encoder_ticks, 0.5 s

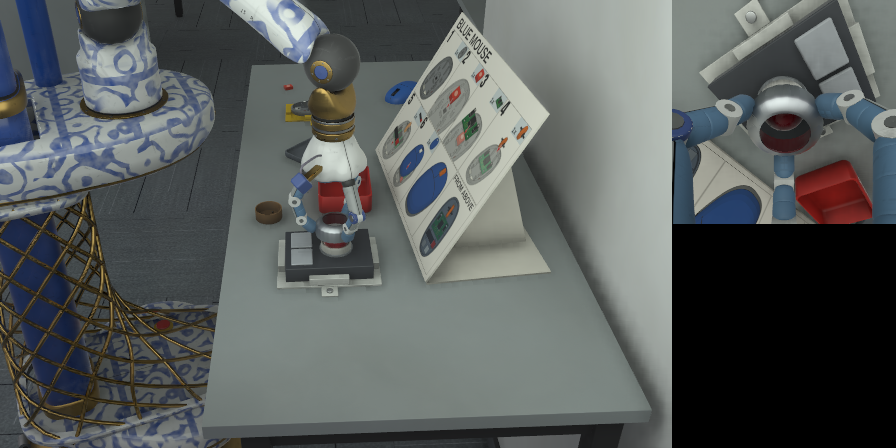R joints 88 48 34 86 -30 55 -144, 280 -484 72, 1 0 -100, -14 99 0, 50, tips 0 -32 145, 30 17 146, -28 16 146. Torso joints 519. Base. Camera -86 -1375 701, 32 77 -55, 92 -39 -1
3046,2595,2432,3026,1709,2674,412,50,0,-32,145,30,17,146,-28,16,146,519,0,0,2048

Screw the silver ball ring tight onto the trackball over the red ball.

3043,2608,2426,3023,1705,2663,413,36,0,-1,130,-10,-5,120,11,-6,120,519,0,0,2048
